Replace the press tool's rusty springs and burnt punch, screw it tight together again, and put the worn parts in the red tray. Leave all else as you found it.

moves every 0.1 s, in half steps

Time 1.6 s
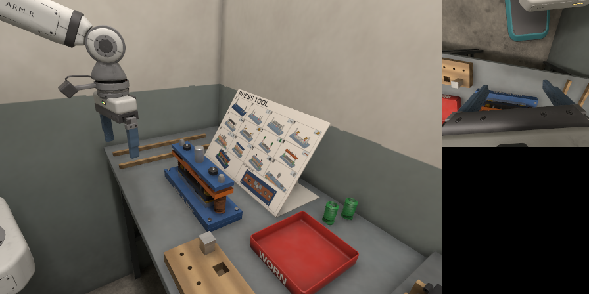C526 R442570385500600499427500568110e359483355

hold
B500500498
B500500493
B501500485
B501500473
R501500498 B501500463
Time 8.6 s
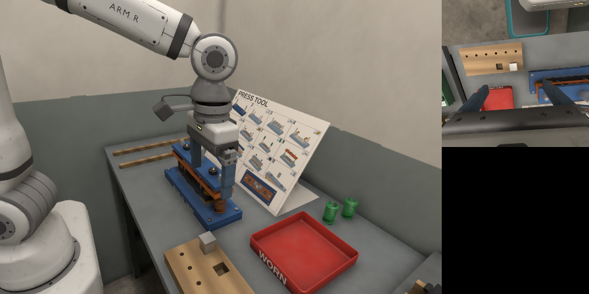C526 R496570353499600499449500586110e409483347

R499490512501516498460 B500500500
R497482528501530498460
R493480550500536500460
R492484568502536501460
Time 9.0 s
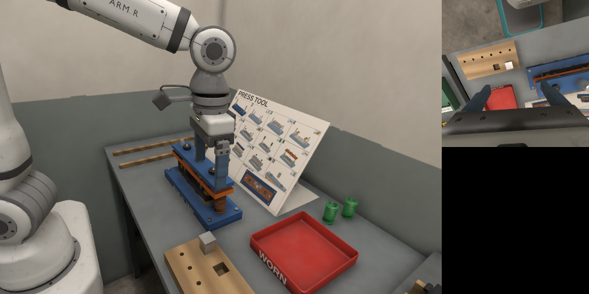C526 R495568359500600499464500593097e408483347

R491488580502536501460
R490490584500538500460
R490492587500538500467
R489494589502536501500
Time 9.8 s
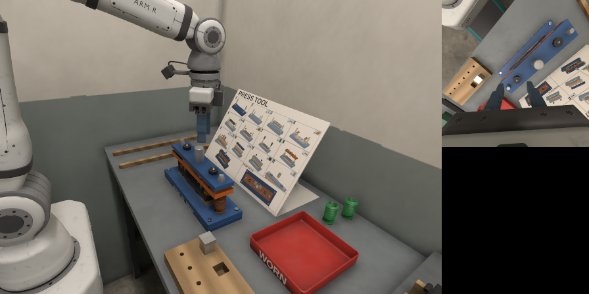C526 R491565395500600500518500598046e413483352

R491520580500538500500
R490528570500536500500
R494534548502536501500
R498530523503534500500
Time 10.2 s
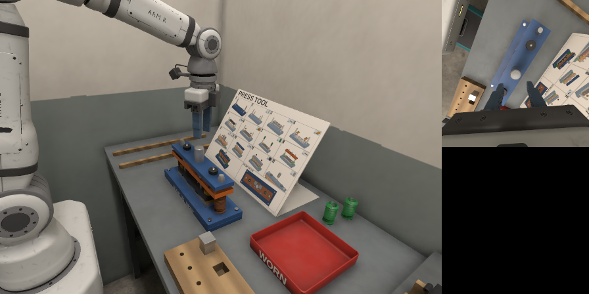C526 R489569409500600499540501591046e418484358

R500518507503522500500
R499506502
hold
hold
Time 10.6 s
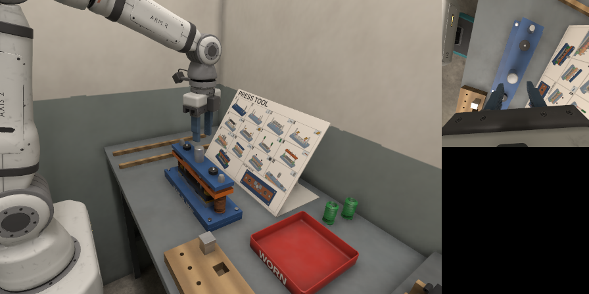C526 R489573411500600500552500585046e419485358

R492514497
R486530495
R488538496
R494540498
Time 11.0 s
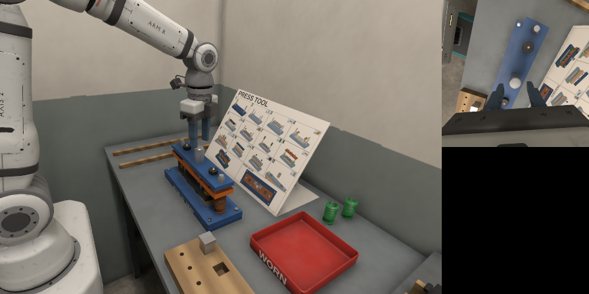C526 R487578410500600500552500585046e419484358

R500542500
R500540500
R500532500
R500524500
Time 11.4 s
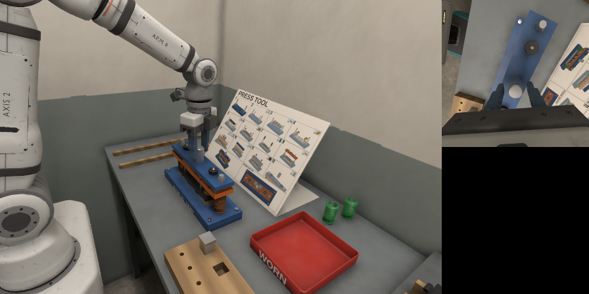C526 R487586410500600500552500585046e422485361

R500514500
hold
hold
R500498497500500500460
R501500498500500500460
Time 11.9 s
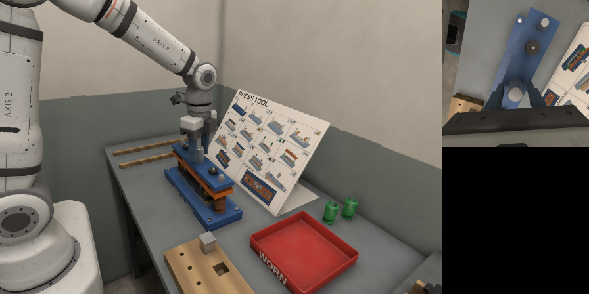C526 R487588410500600500552500585046e422485361

R500500500500500500460
R500500500500500500460
hold
hold
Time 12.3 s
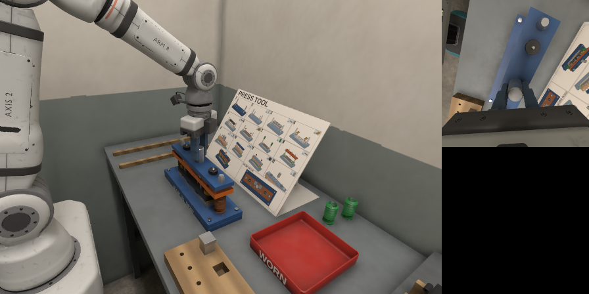C526 R487588410500600500552500585028e422485361

hold
hold
R498498499500454500500
R498498499498408499500
R498498499500388497500
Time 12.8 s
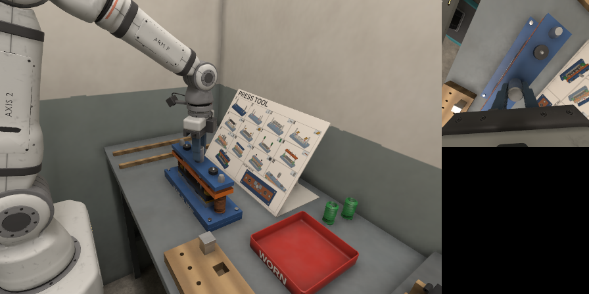C526 R487588410499600500523500597028e422485361

R498498499500388497500
R500498500498388499500
R500498500498386499500
R500498497501386498500
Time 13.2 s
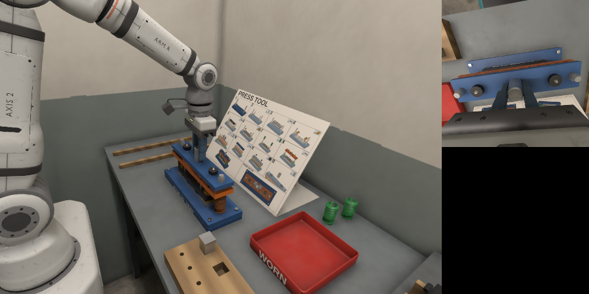C526 R487588410499600500444500583028e423486361

R500498497501388498500
R500498497501388498500
R501498498501388498500
R501498498501388498500
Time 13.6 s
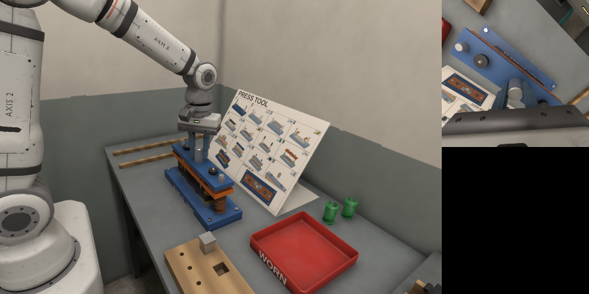C526 R487588410500600499401500515028e422486361

R501498498501386498500
R501498498501386498500
R501498498501388498500
R501498498501388498500
